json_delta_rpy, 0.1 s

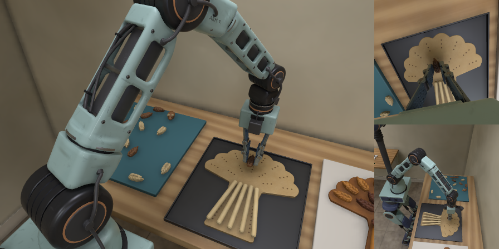R 511 -197 67, 1 1 -100, 2 -100 -1, 21. Base. Camera -148 -301 674, 72 35 -60, 43 -90 -1

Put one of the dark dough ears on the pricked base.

{"arm": {"position": {"x": 0.5, "y": -0.9, "z": 0.0}}}
